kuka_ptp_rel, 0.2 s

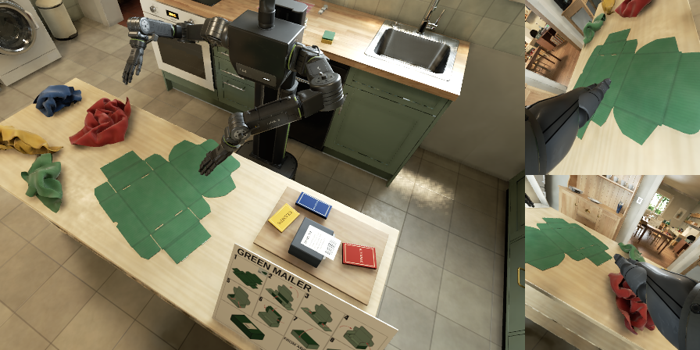R joints -41 56 66 123 90 -78 11, 346 -437 1008, 5 31 -95, 100 -2 4, 25, tips 46 87 63, 22 121 81, 4 128 86, -15 122 82, -34 103 72. L joints 111 33 -121 92 106 -47 3, 552 103 955, -14 16 -98, -64 74 22, 24, tips 47 -88 62, 22 -121 81, 3 -128 85, -15 -122 81, -34 -104 70. Torso joints 691. Base. Camera 1068 487 1769, -54 -24 -81, -47 88 5

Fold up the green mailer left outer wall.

R: PTP_REL {A1 11.41, A2 -0.99, A3 -13.44, A4 -5.14, A5 -0.77, A6 1.36, A7 -1.55}
R: GRIP(25.4)
L: PTP_REL {A1 -0.08, A2 0.02, A3 -0.07, A4 0.05, A5 -0.10, A6 0.13, A7 0.04}
L: GRIP(24.7)
SET_torso({t1 1.1})
